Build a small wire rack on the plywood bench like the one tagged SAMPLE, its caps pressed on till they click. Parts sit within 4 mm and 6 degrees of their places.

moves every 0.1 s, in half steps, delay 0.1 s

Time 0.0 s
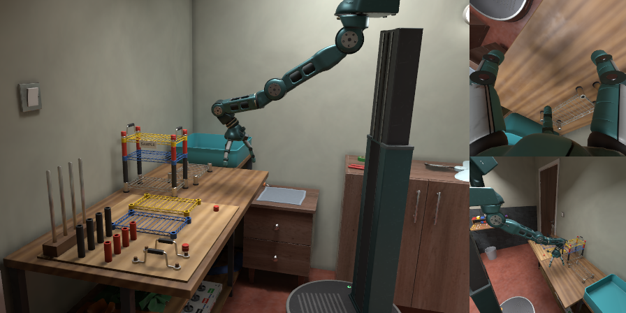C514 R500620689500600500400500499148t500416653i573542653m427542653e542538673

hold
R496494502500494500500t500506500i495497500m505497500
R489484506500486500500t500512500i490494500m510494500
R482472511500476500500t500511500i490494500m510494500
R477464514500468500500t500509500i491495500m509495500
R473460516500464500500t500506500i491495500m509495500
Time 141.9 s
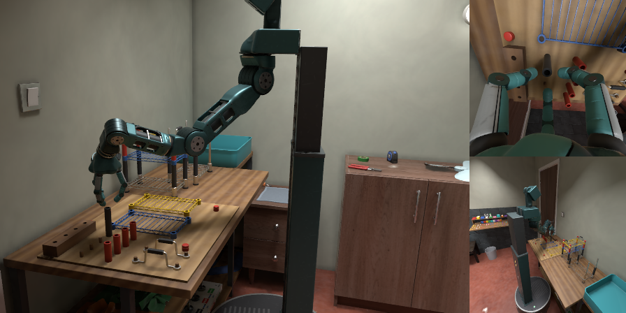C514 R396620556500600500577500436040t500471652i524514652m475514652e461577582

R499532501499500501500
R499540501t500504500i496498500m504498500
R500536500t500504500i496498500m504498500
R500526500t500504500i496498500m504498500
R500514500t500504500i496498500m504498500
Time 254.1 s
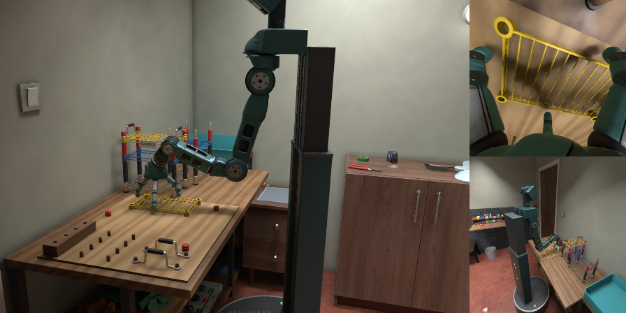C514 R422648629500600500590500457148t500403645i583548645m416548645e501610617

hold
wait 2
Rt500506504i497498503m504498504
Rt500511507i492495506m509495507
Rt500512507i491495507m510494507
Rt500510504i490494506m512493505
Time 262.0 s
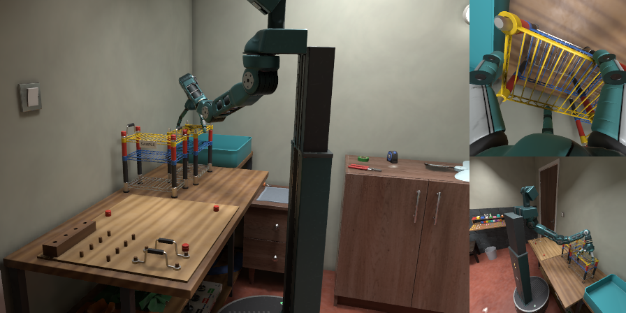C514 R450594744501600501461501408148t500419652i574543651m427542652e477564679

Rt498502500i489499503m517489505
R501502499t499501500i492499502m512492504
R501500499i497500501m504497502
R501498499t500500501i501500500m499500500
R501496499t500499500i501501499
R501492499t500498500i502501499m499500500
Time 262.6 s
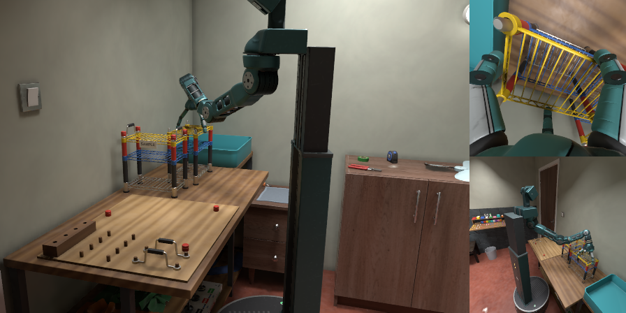C514 R450594744501600501461501408148t500417652i576544651m425543651e477564679

R500480500t500497499i502501498m499501499
R500468500t500493497i505503496m496502497
R500476500t500492496i506503496m495503496
R500490500i504502498m496502497
Ri501500500
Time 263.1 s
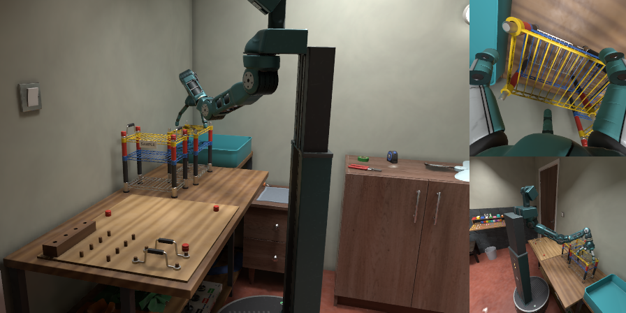C514 R450589744501600501460501408148t500409649i581547647m421546648e476562680

hold
R499496499t500507504i498499501m502499501
R500476494t500513505i494497505m507496505
R498454487501498501500t500512504i491495506m510494505
R492446464504492501500i490494505m510495504
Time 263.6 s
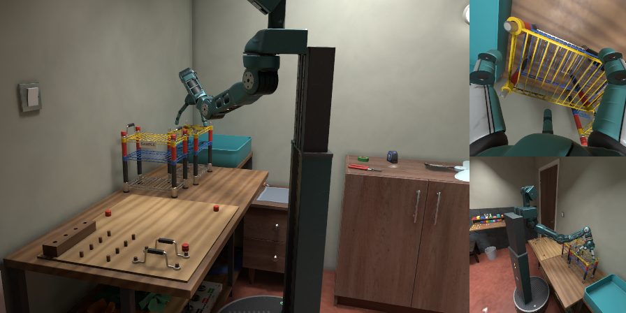C514 R450586744501600501460501408148t500417652i578545649m423544650e476561680

R485450439508488499500i488493502m509495501
R479464412511484499500i490494500m510494500
R475478395513480501500t500502500i490494500m510494500
R473492388516476500500t500506500i490494500m511494500
R475498387517476499500t500510500i490494500m511494500
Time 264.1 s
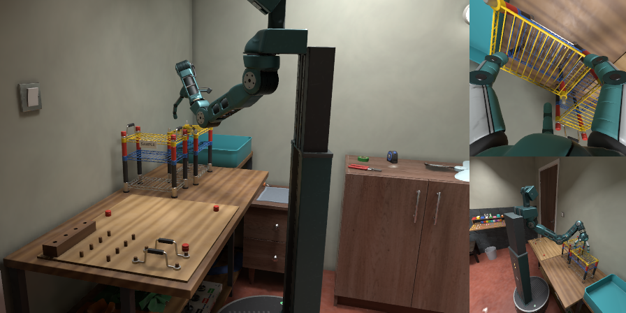C514 R445576724499599511473511404129t500423653i561535653m439535652e471569671

R475502387518476497500t500510500i490494500m511494500
R476504385518476497500t500509500i490494500m511494500
R478506387517478496500t500508500i490494500m511494500
R479506385514478496500t500508500i490494500m511494500
R479506385513478498500t500509500i490494500m510494500
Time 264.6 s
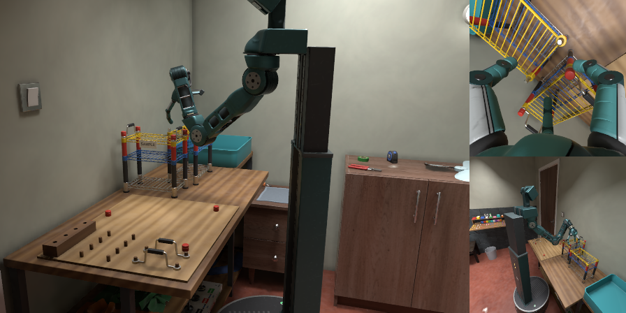C514 R439577692496596529496528404091t500439653i544526653m457525652e466585645

R480504386511480496500t500510500i490494500m510494500
R479504388508480497500t500510500i490494500m510494500
R478504389507480498500t500509500i489494500m510494500
R476506388505480497500t500511500i489494500m509495500
R475510390504480496500t500512500i495497500m504498500
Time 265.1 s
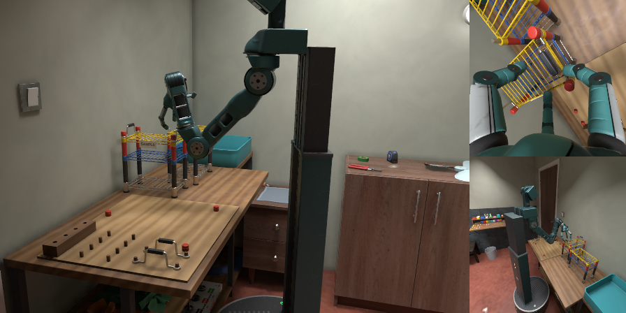C514 R433578663491593536514537408058t500454653i529517653m472516652e466591623

R475518392501478496500t500513500i496497500m503498500
R478530395500478497500t500513500
R481540398498478496500t500503499i495497499m505497499
R484546400497478497500t500505498i491495497m509495497
R486550402494478498500t500502500i499499500m501500500
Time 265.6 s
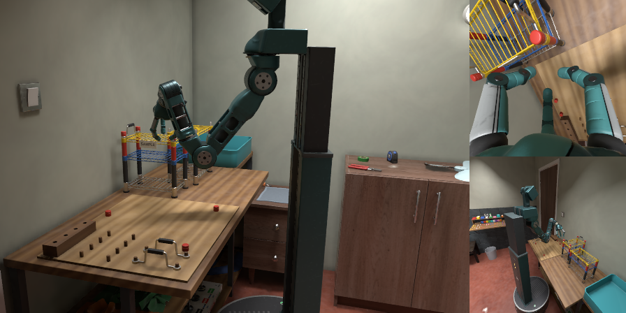C514 R428586636487593535533537413038t500468652i522513652m478513651e472596606

R486554402494480498500t500506499i497498499m502499499
R487556403493480496500t500500501i504503502m495503502
R490556406493480496500t500501500i504502501m497502501
R493554406491482498500
R494554404491484498500
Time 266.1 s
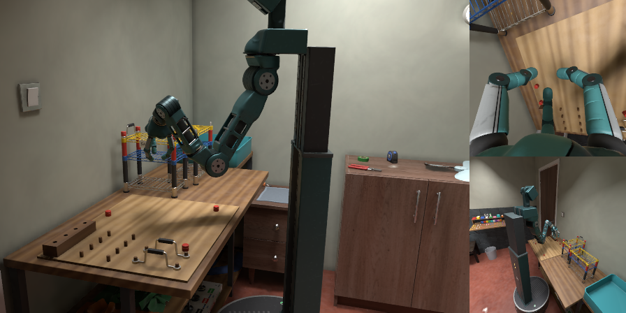C514 R425599613485595528548532418039t500472652i523514652m476514652e480600599

R496552403490484496500
R500552401490484496500
R503548401490486496500
R504546399490488496500
R505542398490488496500
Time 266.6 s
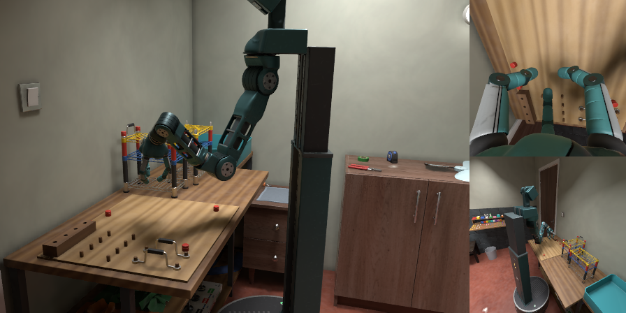C514 R425613584485597518560523423040t500472652i525514653m476514652e487601591

R509540396490488494500
R512536396490490494500
R515534396491492495500
R518532396491492495500
R522528394491492495500
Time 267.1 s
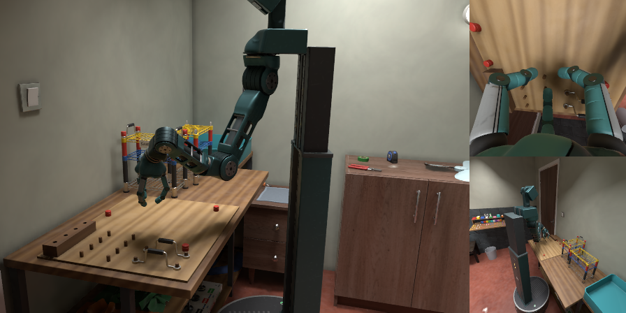C514 R429623559488599511567516427040t500472652i525514653m476514652e488598583

R526522395493494493500
R529520395493496493500
R532518395491496492500
R533516396492498491500
R534514399494498492500
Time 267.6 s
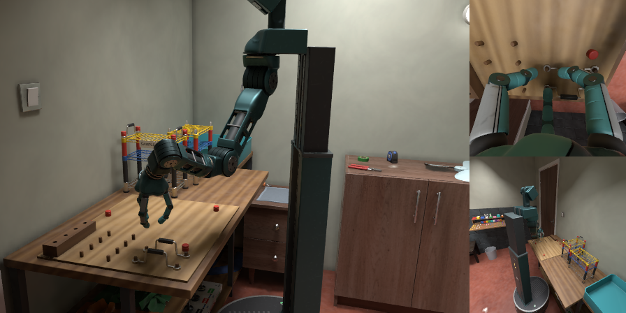C514 R436629531494600504571507430040t500472652i525514653m476514652e488591570

R534514404494498492500
R527512425494500495500
R520508448496500496500
R510504474
hold
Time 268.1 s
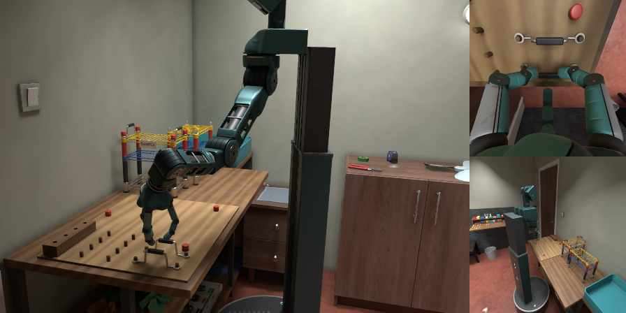C514 R444632511500600500571500430040t500472652i525514653m476514652e488579557

hold
hold
hold
R499514499
R500528497500502500500
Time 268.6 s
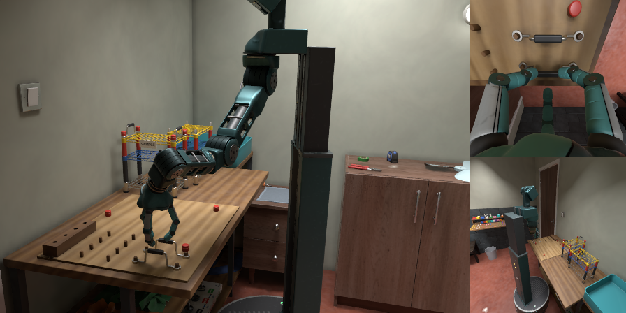C514 R444632511500600500571500430040t500472652i525514653m476514652e488578556

R500534497
R500532500
R500526500
R500518500
R500508500
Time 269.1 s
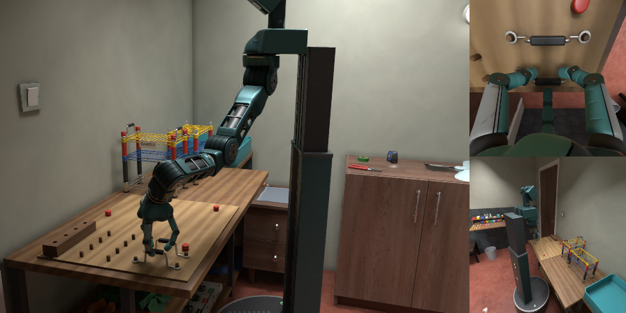C514 R444640510500600500571500429040t500472652i525514653m476514652e488578556

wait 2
R500500500
Rt500502500i497498500m502499500
Rt500504500i495497500m504498500
Rt500504500
Rt500504500i495497500m504498500
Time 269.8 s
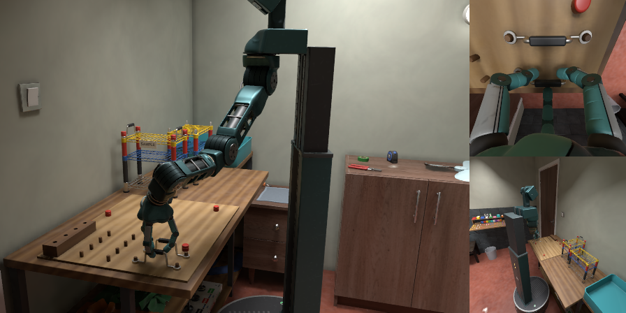C514 R444640510500600500571500429034t500475652i522512653m478513652e488577556

Rt500504500i495497500m504498500
Rt500504500i495497500m504498500
Rt500504500i495497499m504498500
Rt500504500i495497499m504498500
Rt500504500i495497500m504498500
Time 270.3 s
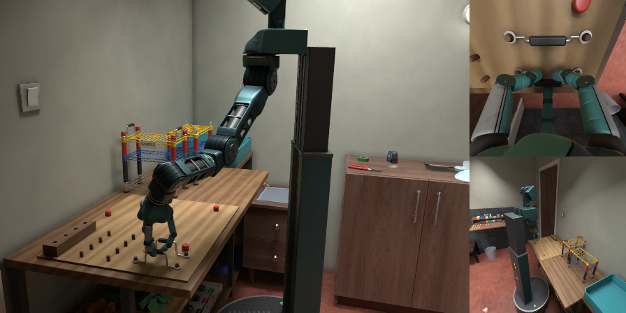C514 R444640510500600500571500429020t500481652i515508652m483510652e488577556

Rt500504500m500500499
Rt500504501i501500500
Rt500504500m500500499
Rt500505500
Rt500506500m500500501
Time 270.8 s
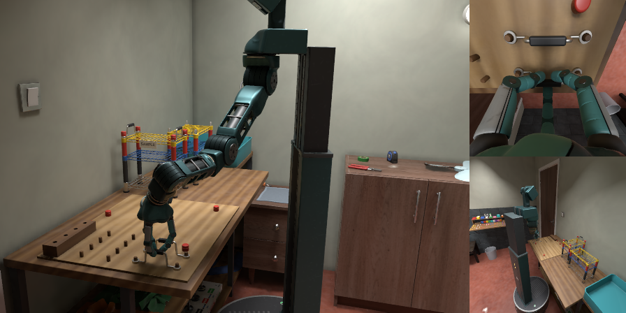C514 R444640510500600500571500429016t500487653i513508653m483510652e488577556

Rt500502499i496498499m503498499
Rt500504497i492495496m509495496
Rt500505496i490494495m512493494
hold
Rt500506497i494497497m512494494
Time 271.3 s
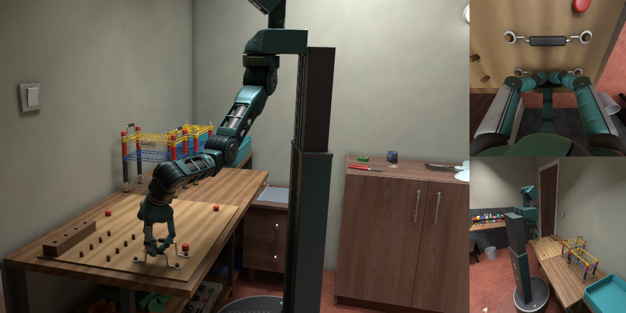C514 R444640510500600500571500429010t500490651i509505650m483510652e488577556

Rt500505498m511494495
Ri495498498
R500496500i495498498
R500476500i495498498
R500450500i495499498
R501426499500496500500i495499498
R504410493500490500500t499504498i495499498
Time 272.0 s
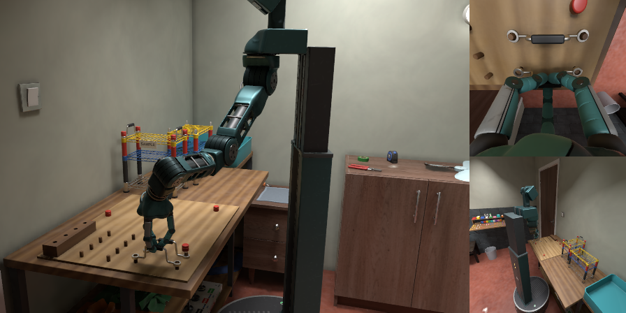C514 R444634510500600500571500429009t500491651i508505651m483510652e488578556

R507402483500480500500t499504498i495499498
R510402474501468499500t499504498i494499498
R512412471503462500500t499504498i494500498m511493494
R515422468500460500500t499504498i494500497m511493494
R515432468500460500500t499504498i495500497m511493494
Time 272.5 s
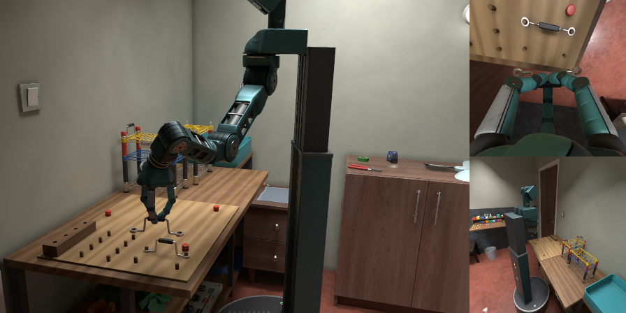C514 R446611505500600500584500446009t500491651i508505651m483510652e489573552

R514434469500460500500t499504498i495500498m511493494
R514438469500460500500t499504498i495501498m511493494
R515438468500460500500t499504498i495501498m511493494
R515440468500460500500t499503498i495501498m511493494
R517440469499460499500t499503498i495501498m511493494
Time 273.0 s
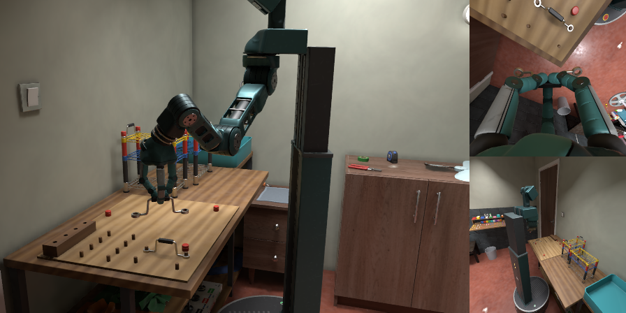C514 R450594497500600501598500479009t500491651i508505651m483510652e491567547

R517438469499460499500t499503498i495501498m511493494
R517438469499460501500t499504499i495501499m511492494
R515438468499462501500t499504499i495502499m511492494
R515438468500462500500t499504499i495502499m511492494
R515438471499460499500t499503498i494502498m511492494
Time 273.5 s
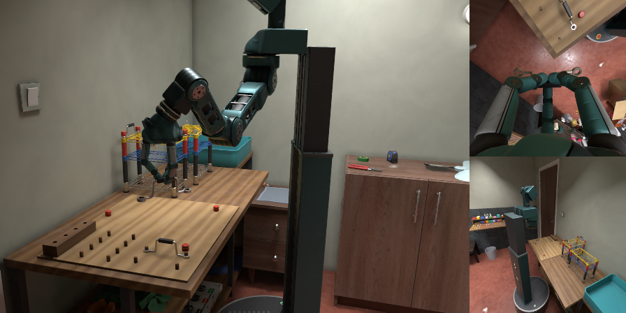C514 R454578489499600500599501515009t500491652i509505651m483510652e492558542

R515438471499460499500t499503498i494502498m511492494
R514440469500460500500t499503498i494502498m511492494
R514442472500464500500t499504498i495502498m511492493
R511454478499470499500t499504498i495502498m511492493
R509466484499480499500t499503499i495502499m511492494
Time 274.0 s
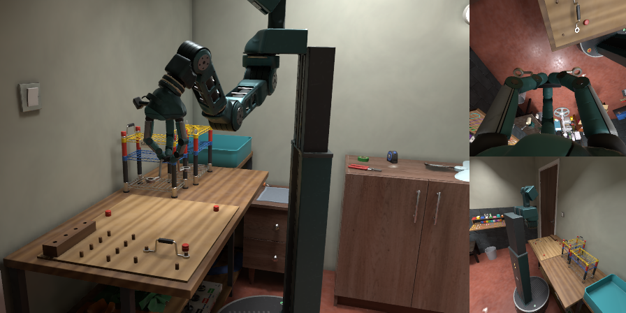C514 R458563481500600500587500549009t500491651i508505651m483510652e492546538

R504482493500490500500t499503498i495502498m511492494
Rt499503498i495502498m511492494
Rt499504498i495502498m511492494
Rt499504499i495502499m511492494
Rt499503499i495502499m511492494 B499500499
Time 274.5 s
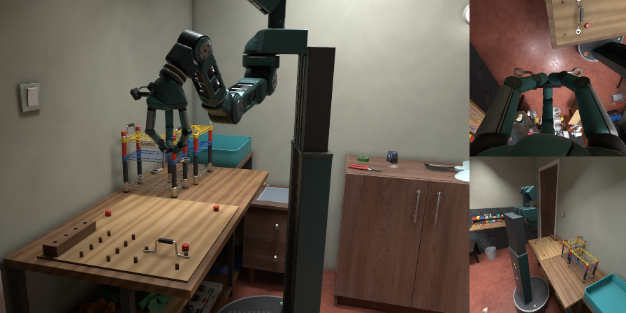C514 R459558479500600500582500557009t500491651i509505650m483510652e491542537

R500500500t499503498i495502499m511492494 B495500493
Rt499504498i494502498m511492494 B488500481
R501498501t499504498i495502498m511492494 B479501467
Rt499503498i495502498m511492494 B470501454
R503496503t499503498i495502498m511492494 B462502443
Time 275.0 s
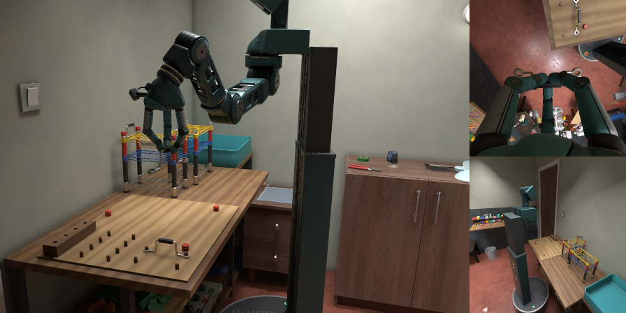C514 R456559484500600500586500551009t500491651i509505651m483510652e493542541

R503498503t499503499i495502499m511492494 B457503434
Rt499503499i495502499m511492494 B452503427
Rt499504499i495502499m511492494 B449504425
Rt499504498i495502498m511492494 B448504423
Rt499504498i495502498m511492494 B449504422
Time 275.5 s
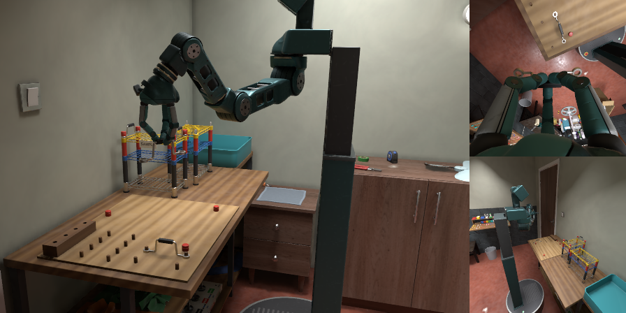C514 R449558508500600500596500528009t500491652i509505651m483510652e499542555

Rt499503498i495502498m511492494 B451503428
Rt499503498i495502499m511492494 B455503433
Rt499503498i495502499m511492494 B460503440
Rt499504498i495502499m511492494 B466502449
Rt499504498i494502498m511492494 B474501463
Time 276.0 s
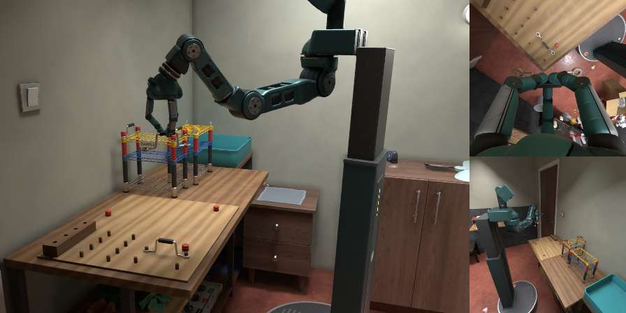C514 R449558530500600500600500505009t500491651i509505651m483510652e507542563

R499500499t499503498i494502498m511492494 B483501476
Rt499503498i494502498m511492494 B492501487
R497502500t499503499i495502499m511492494 B499501492
Rt499503499i495502499m511492494 B504501488
Rt499504499i495502498m511492494 B507501477
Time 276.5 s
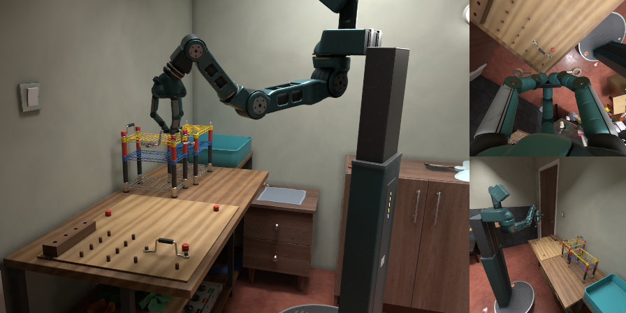C514 R450558538500600500600500497009t500490651i509505651m483510652e511542566

R497498503t499504498i494502498m511492494 B509500465
R499498504t499504498i494502498m511492494 B511500454
Rt499503498i495502498m511492494 B513500446
R499500504t499503498i495502498m511492494 B515500439
Rt499503498i495502498m511492494 B517500431
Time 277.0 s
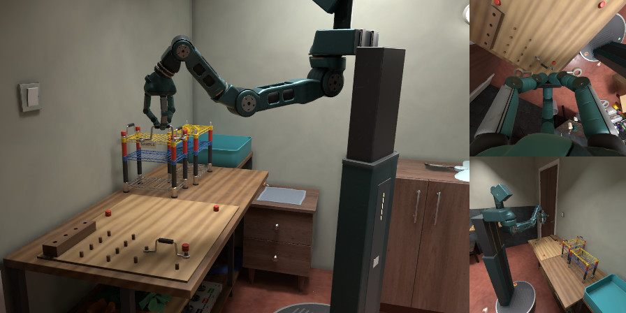C514 R440558560500600500599500485009t500491651i508505651m483510652e503542580

Rt499503499i495502499m511492494 B519499424
R502498504t499503499i495502499m511492494 B520499418
Rt499504499i495502499m511492494 B521499415
R502500504t499504498i494502498m511492494 B521499413
Rt499504498i494502498m511492494 B522498412
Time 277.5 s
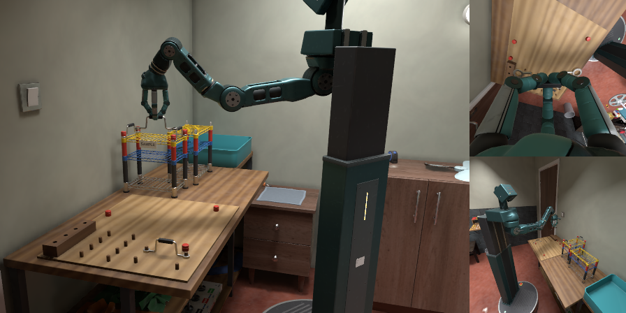C514 R427558609500600500591500459009t500491651i509505651m483510652e494542612

Rt499503498i494502498m511492494 B522498412
Rt499503498i494502498m511492494 B521498415
Rt499503498i495502498m511492494 B520498419
Rt499503498i495502498m511492494 B519499424
Rt499503499i495502499m511492494 B518499431
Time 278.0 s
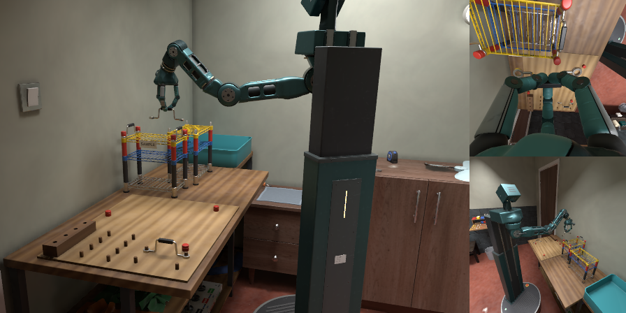C514 R429559667500600500575500434009t500491651i508505651m483510652e494542650

R501498496t499503499i495502499m511492494 B516499438
Rt499504499i495502499m511492494 B514499445
Rt499504498i494502498m511492494 B511499456
R500498497t499504498i494502498m511492494 B509499467
Rt499503498i494502498m511492494 B506500478
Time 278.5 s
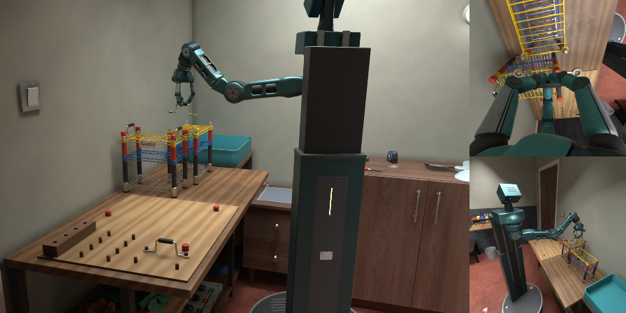C514 R442558708500600500559500419009t500491651i509505651m483510652e501542678

R498498496t499503498i494502498m511492494 B503500488
R497500495t499503498i494502498m511492494
Rt499503498i495502498m511492494
Rt499503498i495502498m511492494
Rt499503499i495502499m511492494
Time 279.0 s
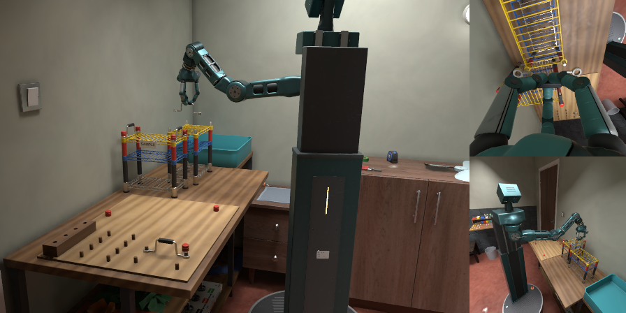C514 R444558713500600500556500417009t500491651i508505651m483510652e502542680

Rt499503499i495502499m511492494
Rt499504499i495502499m511492494
Rt499504498i494502498m511492494
Rt499504498i494502498m511492494
Rt499503498i494502498m511492494
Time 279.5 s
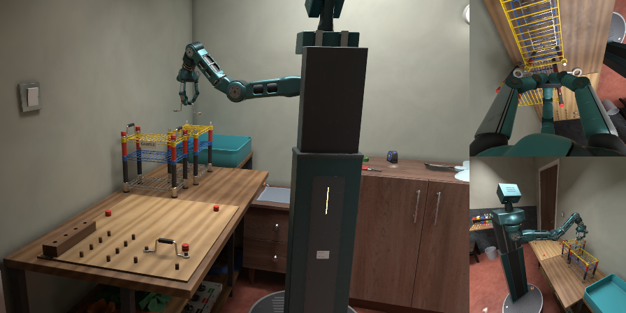C514 R444558713500600500556500417009t500491651i509505651m483510652e502542680

Rt499503498i494502498m511492494
R500502500t499503498i494502498m511492494
R494516495500492500500t499503499i494502498m511492494
R488534489500484500500t499503499i494502498m511492494
R482552484500478500500t499503499i495502498m511492494
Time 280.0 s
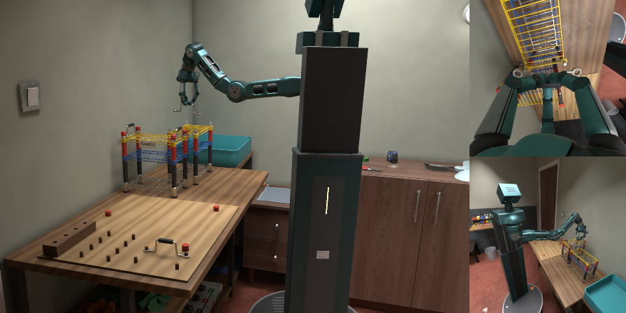C514 R443561712500600500559500419009t500490651i508505651m483510652e502544679

R479558481500476500500t499504498i495502498m511491494
R482552484500480500500t499504498i495502498m511491494
R488538487499484501500t499504498i495502498m511491494
R495520493t499503499i495502499m511492494
Rt499503499i495502499m511492494
